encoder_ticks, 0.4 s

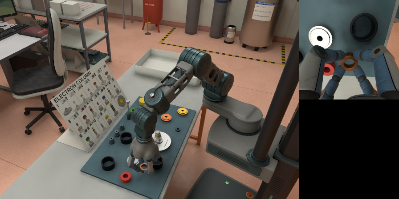R joints 5 -86 42 81 0 57 -72, 302 442 67, 1 1 -100, -88 47 0, 32, tips 0 -25 156, 26 0 157, 0 25 157, -25 0 157. Torso joints 568. Camera -106 949 890, 48 -64 -59, -80 -60 0
2109,1069,2521,2971,2053,2694,1234,32,0,-25,156,26,0,157,0,25,157,-25,0,157,568

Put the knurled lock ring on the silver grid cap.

2238,1009,2380,3108,2046,2705,1171,17,0,-17,153,13,0,151,0,11,151,-11,0,151,568
